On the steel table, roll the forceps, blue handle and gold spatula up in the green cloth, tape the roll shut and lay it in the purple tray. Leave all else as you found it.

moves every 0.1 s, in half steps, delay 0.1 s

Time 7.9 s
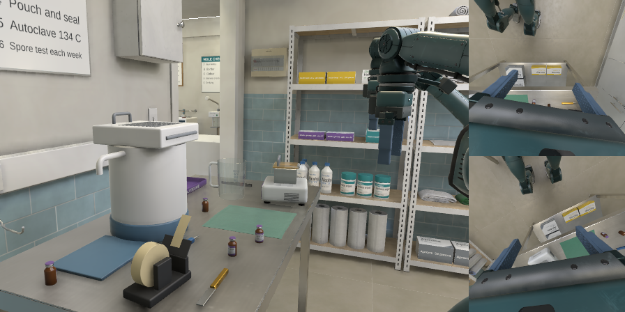C509 R604521495500600500444501417110e660480544 L579530418501600499444500417110e603494350

hold
B504501502
B513503507
B526507514
B539510521
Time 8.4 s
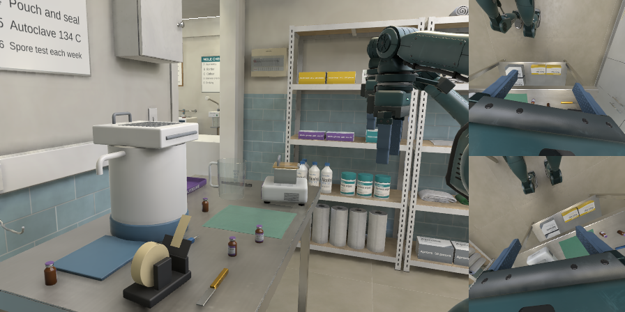C509 R601521495500600501445500416110e657480545 L577529418500600500445500416110e602494350

B550513526
B557515530
B561517532
B562517534
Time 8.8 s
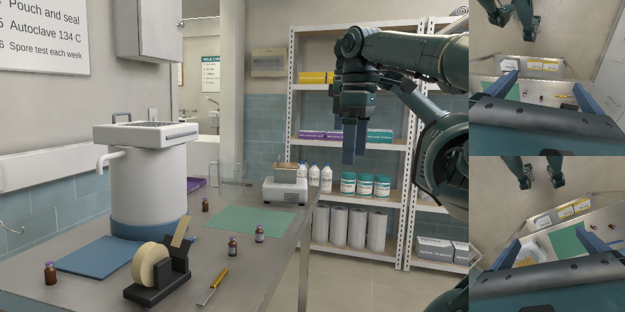C509 R576521496500600500452500412110e632480549 L558530417501600499452500412110e590494351

B561517533
B556515531
B549513526
B539510521
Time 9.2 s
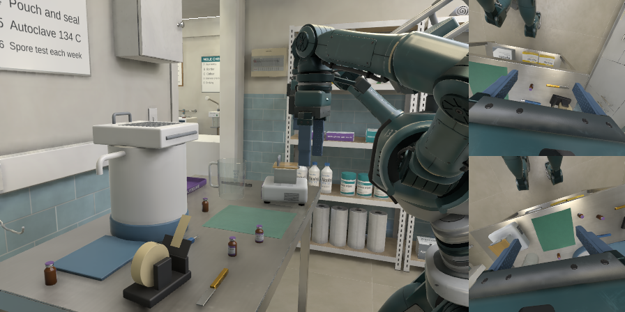C509 R547521494500600500460501408110e597480552 L536530414501600500461500408110e575494351

B528507515
B514504508
hold
hold
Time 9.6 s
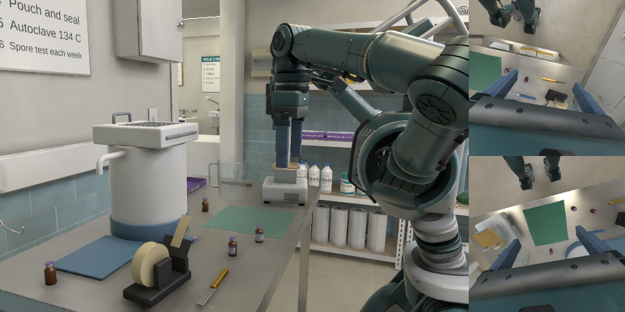C509 R535521492501600500464501407110e580480553 L528530412501600500464500407110e567494351

hold
hold
hold
hold
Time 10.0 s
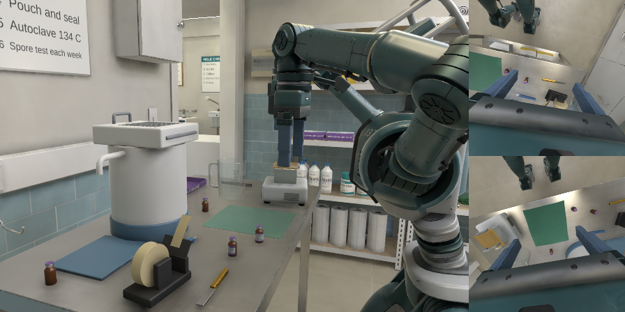C509 R537521492500600501464501407110e580480552 L529530412501600500464500407110e567494351

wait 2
L499502497500498500500
L497504494502494501500
L495506488503488502500e507512492
L493508484504484500500e509516489
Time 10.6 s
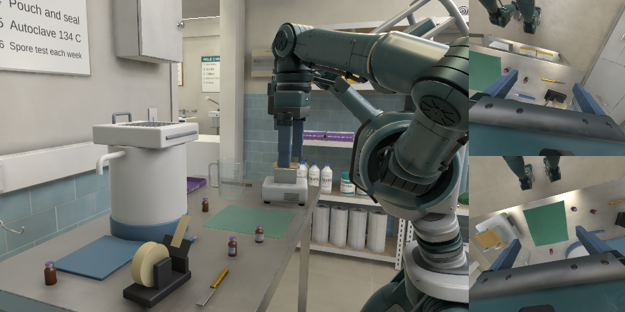C509 R536521492500600500464501407110e580480552 L528530411500600500466500406110e567495350

L490510481504480500500e508522486
L488514477507478500500e509528484
L487516474507474500500e508534482
L487520474507472500500e506538481
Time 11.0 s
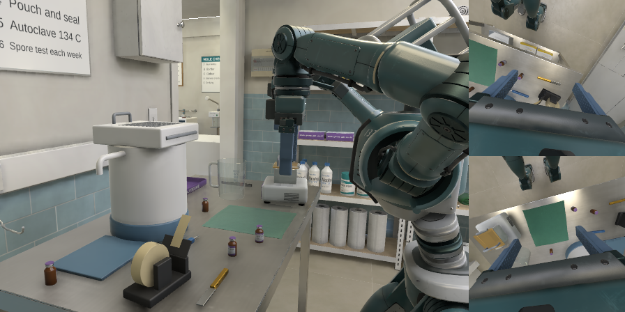C509 R536521492500600500464500407110e580480553 L526532407500600504479504402110e569500347

L485526478507470500500e504542481
L486530480508470498500
L484532484509470496500e496548486
L482536487509470496500e491554488
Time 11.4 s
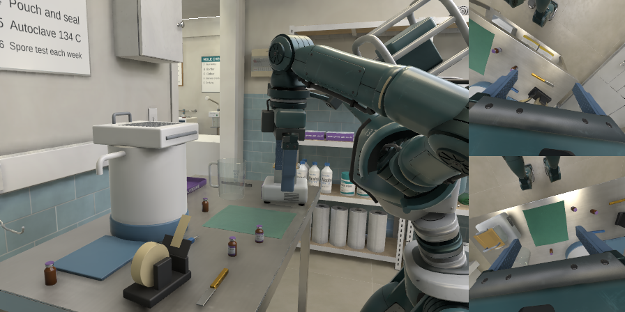C509 R536521492500600500464500407110e580480553 L524538402500600509500509400110e570509343

L481538494507472495500e484554491
L479540500506472494500e477550496
L480540507504474493500e473548498
L478538515503476495500e468542503
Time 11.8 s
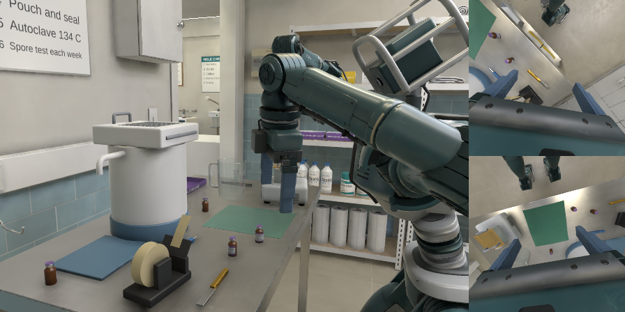C509 R536521492500600500464500407110e580480552 L520546401501599515522515403110e567520341

L477536519500478496500e461538508
L477532524498480496500e456532512
L477530528497482498500e456526516
L476526530494482499500e455522518
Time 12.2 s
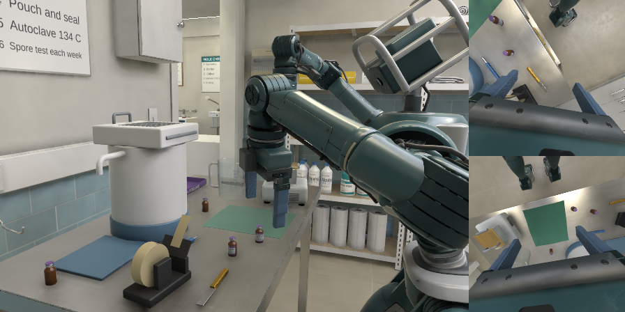C509 R536521492500600500464501407110e580480552 L515553405501599516538514408110e559528343

Re500496500 L479522529491482499500e456512521
Re501498498 L479518529489484503500e459500520
L479514529487484506500e459496523
L477510528487484506500e460490526
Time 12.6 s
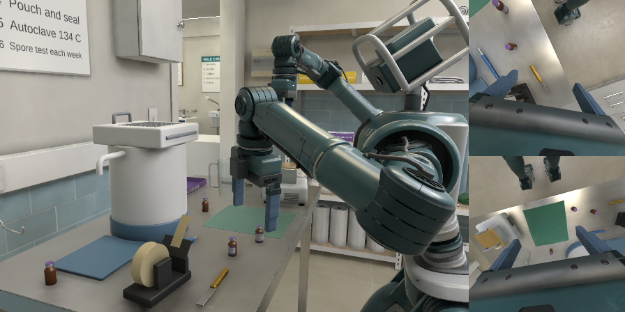C509 R536521492500600501464501407110e580480552 L511558411500599510548509413110e551531347

L478506522487486506500e466484524
L482504515486488508500e472482521
L484502512486488508500e475482520
L485498510488490509500e480476519
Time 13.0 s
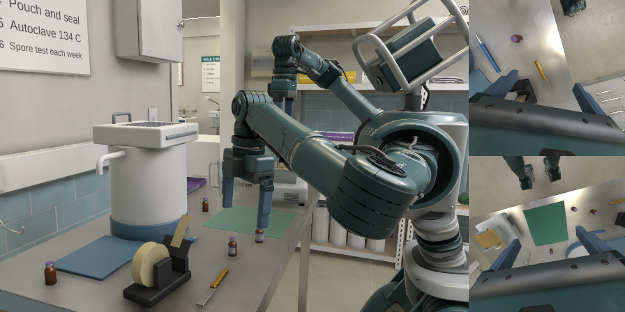C509 R536521492500600501464501407110e580479553 L506559416494600499557503418110e543528352

L484496507490490510500e486478513
L488496505491492508500e490480510
L492498502493492505500e492488507
L493498500495494504500
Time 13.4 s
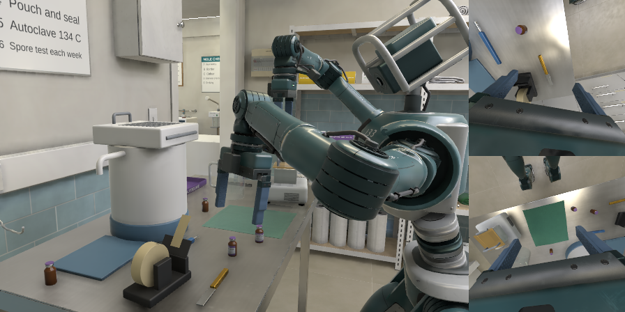C509 R536521492500600501464501407110e580480552 L503559417487599490563500422110e539523355

L496498500497496505500
L497500501
hold
hold
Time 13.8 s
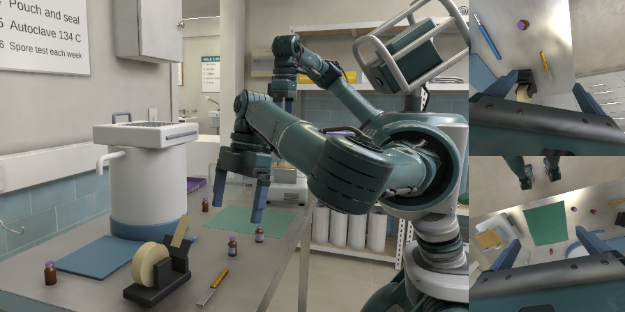C509 R536521492500600501464501407110e580480552 L502558417484598487565501424110e538522356

hold
R490514533501500503460 L495522501497494501460
R480530571503500506460 L486548504494488503460
R473538604502502508460 L479574509492482507460e484508512
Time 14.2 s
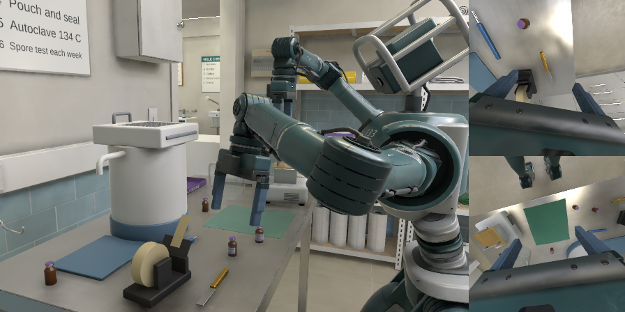C509 R535523497499600501464501407102e581480554 L501562417484598486567500426104e538523356

R468534616502502508460 L474582508492480507460e479508516
R467530622503502506460 L478574506493482508462e481506517
R466528624503500506460 L484556504494486506500e484506516
R468524625503500506500 L492528502e492508507
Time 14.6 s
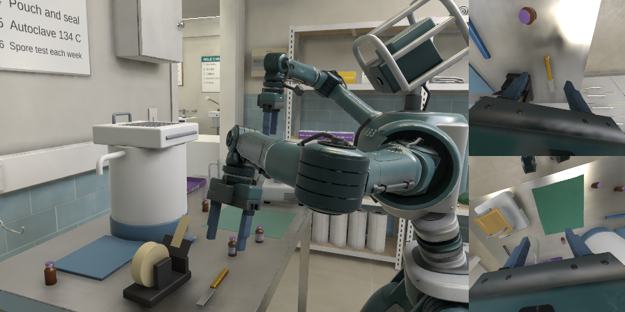C509 R529530521494600503463500407066e586487569 L497577419482596478576500435068e534524360

R468522625503502506500
R469522623503502506500
R468524625503500506500
R466524624503500506500
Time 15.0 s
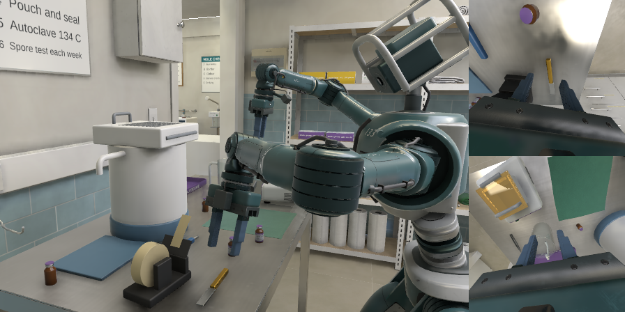C509 R522535547489599505462500407040e592495580 L496579419481595477577500436053e533525361

R467528622503502506500e519524523
R468538620503502506500 L500500500
R468546616504502509500
R471562608
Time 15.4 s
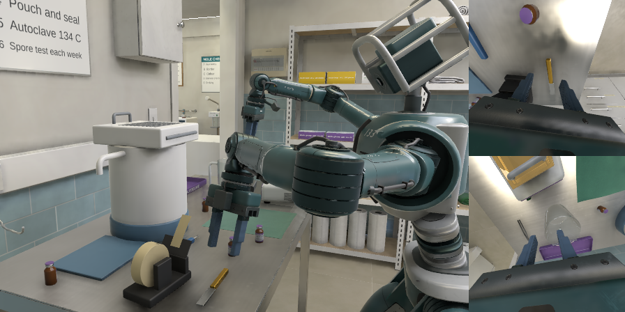C509 R515542573485599506462500408040e596501585 L496579419481596477577500436053e533525361

R472576601503500506500
R475588592503500506500
R477594584503502506500
R478598579503502506500
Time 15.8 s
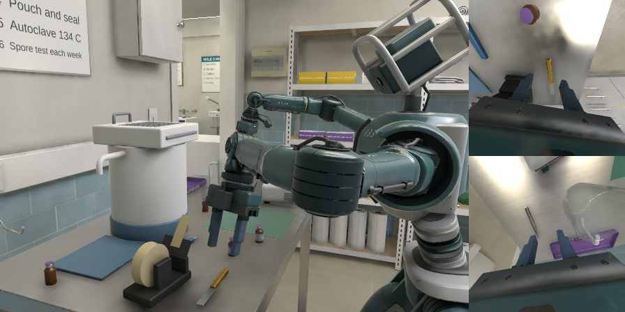C509 R510558593481598508461500408040e596510589 L496579419481596477577500436053e533525361

R480596576
R483582562502500504500
R486560545502500504500
R492532523
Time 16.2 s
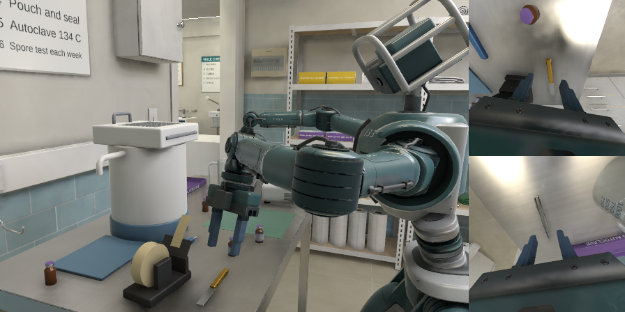C509 R506577608478597509461500408040e593520590 L496579419481596477577500436053e533525361

hold
hold
hold
hold
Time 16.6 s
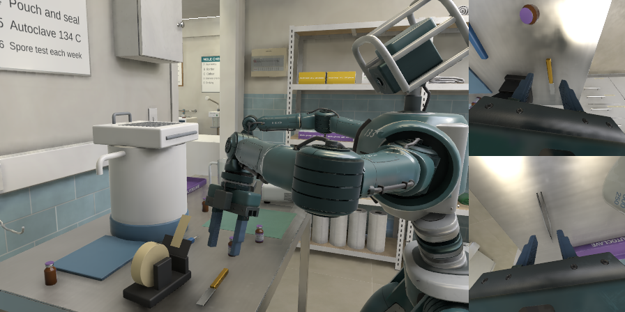C509 R505580610477597510461500408040e592523590 L496579419481596477577500436053e533525361

hold
R490526501500496500500 L495526488500498500500
R482552503500494500500 L490552478
R480564502500494500500 L487562474
R485556503502494501500 L489556482
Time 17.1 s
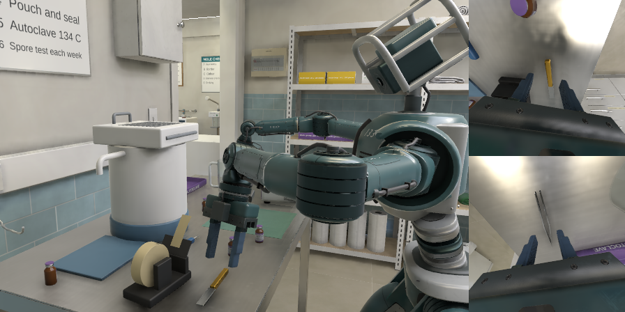C509 R503587610477597509463500407040e589525589 L495586416482596477578500437053e534527359

R492546502e488518493 L496548491500498500500
R497538501e493510496 L498538496
R500522500 L498522499
R500524500499500497460 L498522499501500498460
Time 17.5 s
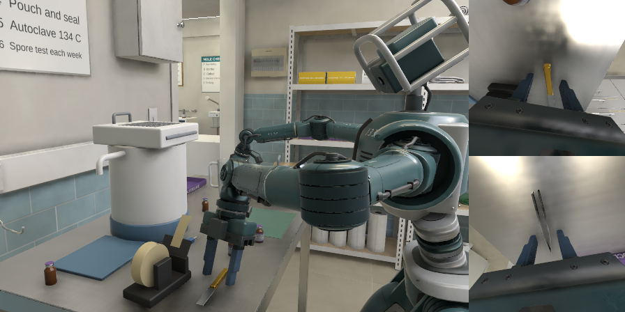C509 R501593610475597509465500406040e587529587 L494593414481595476578500438052e534530359

L500522500501500498460
L497522501502500501460
L495522501502500501460
hold
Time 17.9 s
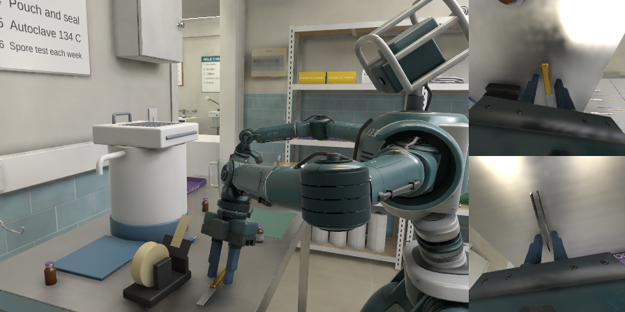C509 R502593610476597509465500406015e586529587 L495593414482595476578499438028e534530359

hold
hold
hold
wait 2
R499486502 L492488502
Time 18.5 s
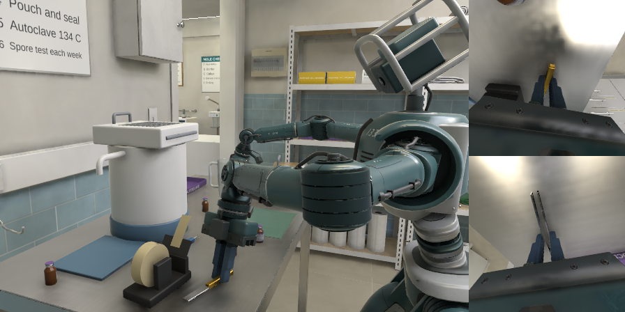C509 R502593610476597509465500406013e586529587 L495593414482595476578499438011e534530359

R501450498499504497500 L493452508
R510414483498520499500 L506418526500496500500
R526408467499538502500 L522408550500492500500e470464531
R535430455500552500500 L532436581500490500500e451462557
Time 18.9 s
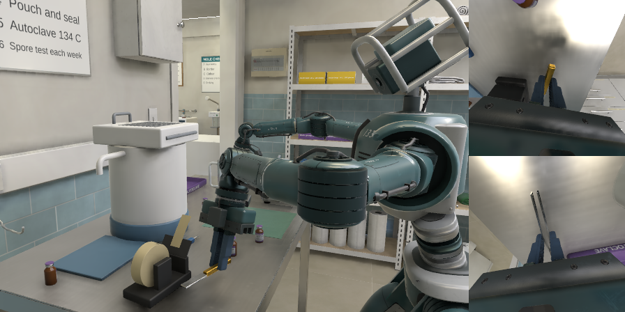C509 R502584609477597510460500408013e588524588 L494585416482596477579500438011e534528359

R539456451498558499500 L539470605498490499500e437464582
R540466447498562499500 L544492617498490499500
R541466448498564499500 L543498619500490500500
R541464445498564499500 L543500619501492498500
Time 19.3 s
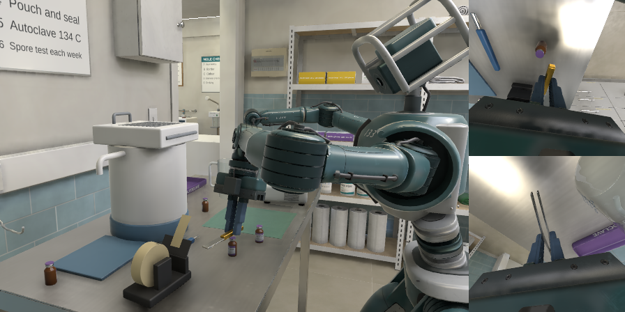C509 R510572599482597519427500431013e595515590 L502576437484595475583499444011e522521375

R541464445498564499500e507464492 L543500619501492498500
R541466445498562499500 L544500620500492500500
R541464445498562499500 L544502620500492500500e483466626
R541466445498564499500 L543502619502490501500e496466627
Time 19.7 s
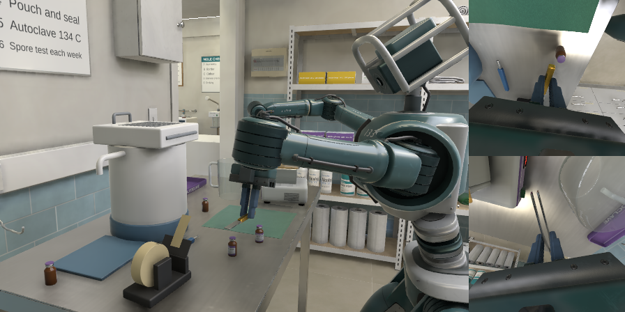C509 R518564588492597524404500470013e597508589 L512576462486595474586499450011e512518401

R541464445498564499500 L541500618502490501500e505482625
R540466447498560499500 L543502619501492498500e511502626
R536470449498554499500 L543508619501492498500e520506622
R528478463498542499500 L540522615502490501500
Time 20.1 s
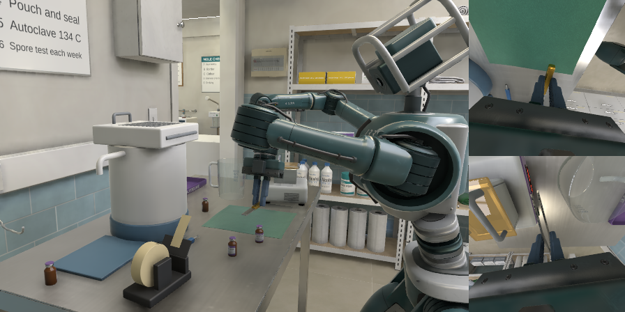C509 R527557576503597525401500515013e597503587 L521576487488595473590499456011e513514428

R518486476500528500500 L535538603502488501500
R507492488500514500500 L525556569502490501500
L511568536
L502560513
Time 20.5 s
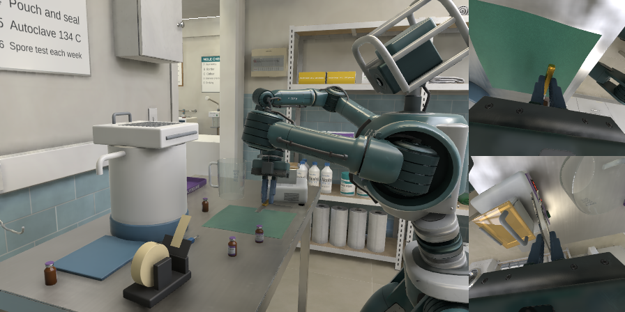C509 R531553571509597523407500536013e597501585 L529583507490595472593499463011e519519449

L498542503500500500510
L498522499500500500507
hold
hold
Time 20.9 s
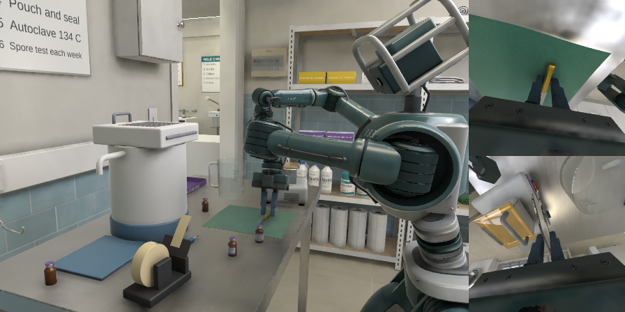C509 R531553571509597523407500537013e597501585 L529593509490595472593499463021e519524452

hold
hold
hold
hold
L501464498
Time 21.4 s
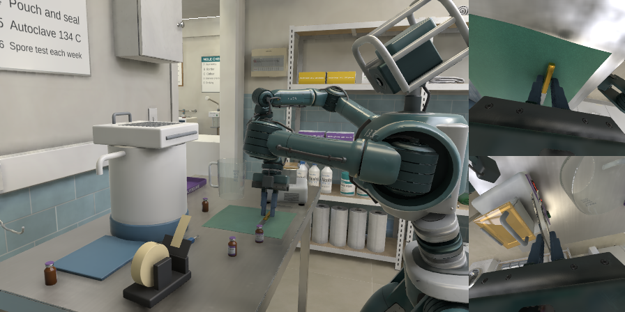C509 R531553571509597523407500536013e597501585 L529593509490596472593499463018e519524451

L503428490503500499522
L512424454509502501500
R500498493 L517444413516502500500
R492492461 L499464389522504499500
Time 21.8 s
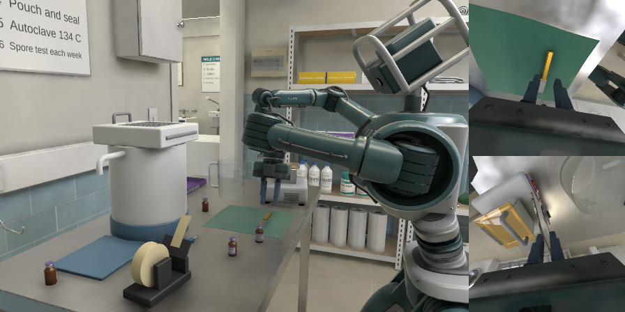C509 R531553571509597523407500537013e597501585 L530582505489596475593500463033e517518446

R486484423 L474480384525506496500
R478482393 L445492390525506496500
R477486376 L426498400525506496500
R475492370e437476434 L409500413525506496500
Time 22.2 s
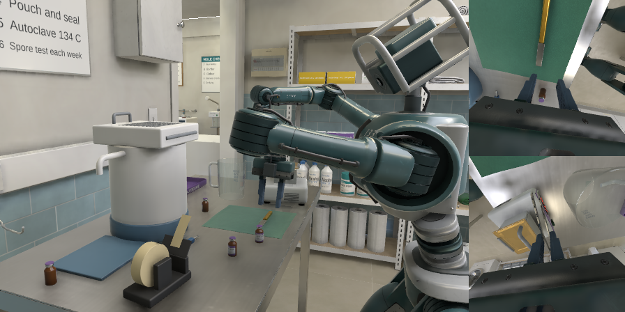C509 R529551557509597523407500536013e591498580 L525576483490599493591506460040e511516413

R475502370e436480427 L399500424523506497500
R477522376e435494428 L390498435520506498500
R479550384e436510431 L383500447520506498500
R480578401 L376498459519506499500
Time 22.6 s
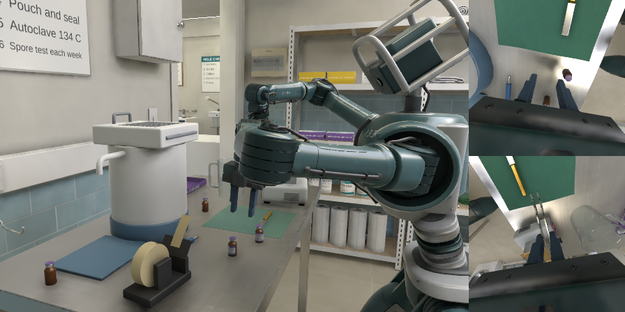C509 R524552530509597524407500536013e577494566 L505576466493599510590510457040e516523385

R482598418 L376498466517504498500
R485610434500500500500 L393498478514504499500e500504500
R488614445 L416500486509504501500e493504512
R494606462 L453496494e493504512
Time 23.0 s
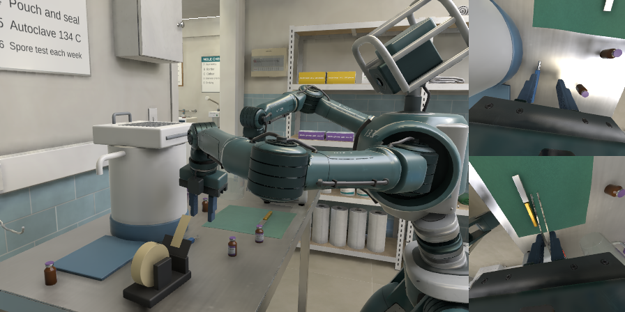C509 R520571511509597523407500536013e565502554 L480576458496597522589513456040e519526380

R496588479 L485500498502500501500e498500503
R498566492
R499544497499500502510
R500522500500500500507
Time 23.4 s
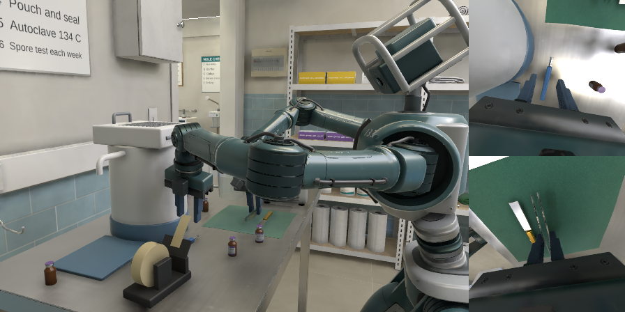C509 R519590506509597523407500536013e559512549 L474576458496597524588515455040e518526381

hold
hold
hold
hold
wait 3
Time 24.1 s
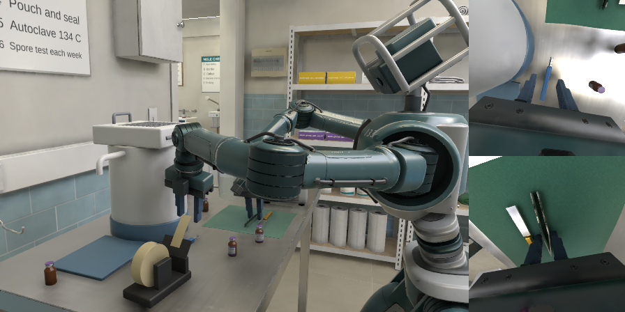C509 R519593505509597523407500536020e558513549 L474576458496597524588515455040e518526381

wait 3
R500470500 L494526494
R503440502497500501504 L489552491
R521420512491500504500 L488562489
R542418524482500508500 L491554492
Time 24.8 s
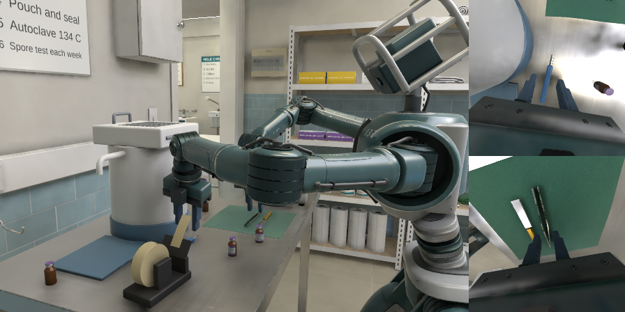C509 R520585506509597522407500536024e560510550 L473583456496597524588515455040e518528381

R561424535472500512500 L496546495
R571432541466500511500 L498538499
R575438543465500512500 L498522499
R575438543465500512500e618500604
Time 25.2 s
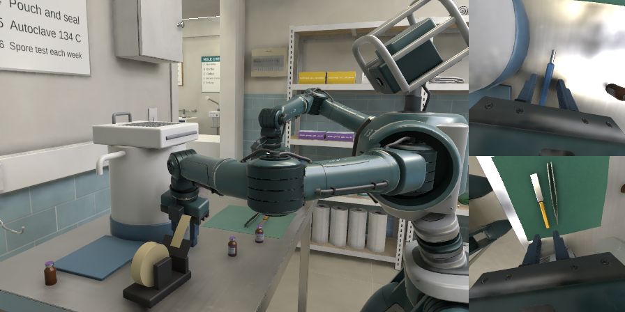C509 R532569514500600502407500536024e575503569 L472592455496597524588515455040e518532380

R575440543465500512500e625512592
R569442540466500511500e622524577
R556454532474500508500e598528554
R538466522483500506500e571520534
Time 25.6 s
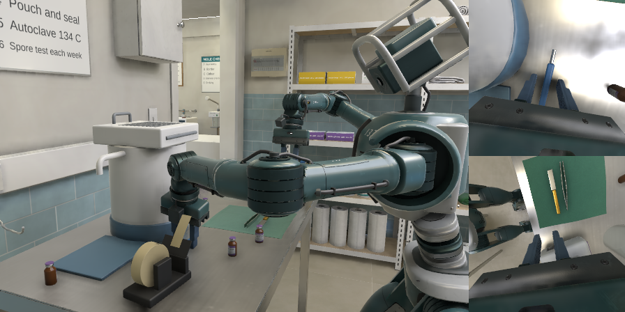C509 R547556522491597478407499537024e600505589 L472593455496597524588515455040e518533380

R519484511490498501500 L500500500
hold
hold
L500500500500500500460
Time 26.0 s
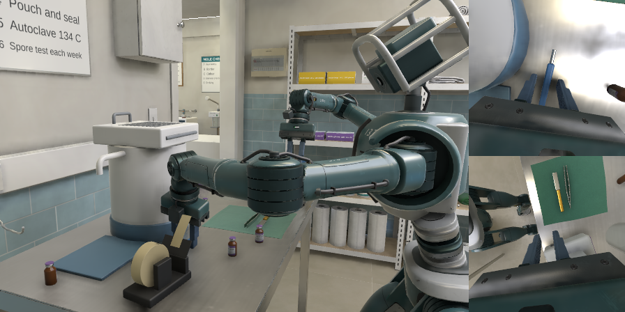C509 R551553525489595472407500536024e610508593 L472593455496597524588515455040e518533380

hold
hold
R500500500
hold
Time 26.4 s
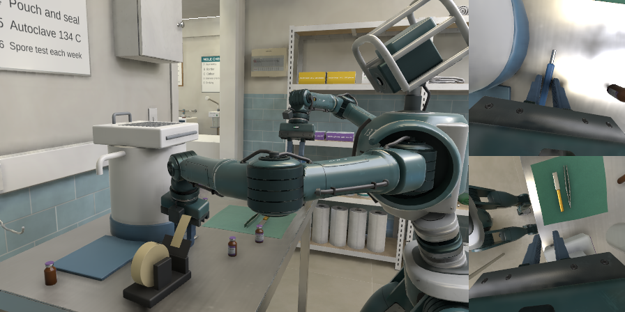C509 R551553525490596472407500536024e609508593 L472592455496597524588515455017e518533380

hold
hold
hold
L503466499
L513434501
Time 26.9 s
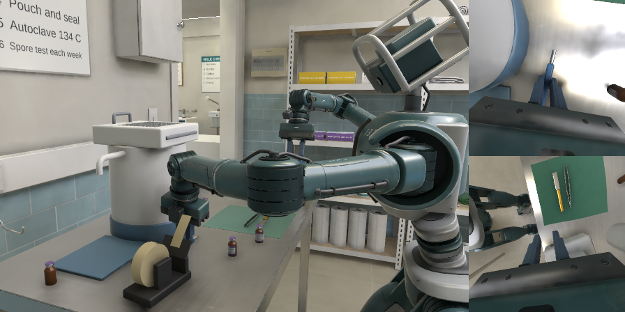C509 R551553524490596472407500536024e609508593 L472592455496597524588515455013e518533380

L549428507498500499500
L588448511498498496500
L614468514499498495500
L625482519499498495500e515484478
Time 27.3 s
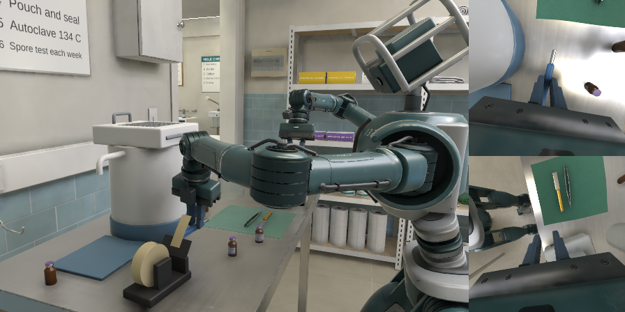C509 R551553525490596472407500536024e609508593 L481580457496597523589514456013e520528377

L626490529497498494500
L622494540497496494500
L618496551498496492500
L613498560498498492500
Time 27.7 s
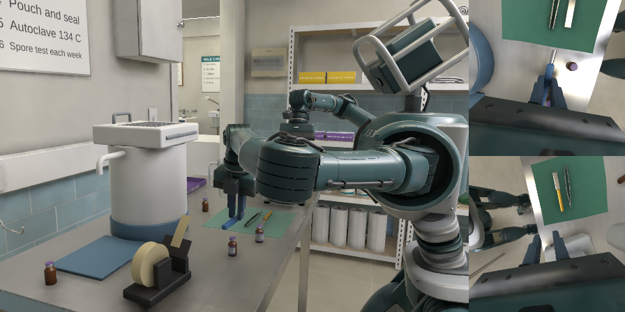C509 R551553524490596472407500536024e609508593 L507577462499598522590511458013e521525376

L609500567497498494500
L603500573497496494500e465480593
L597504581498496492500e468482608
L582510586498496492500e474486614
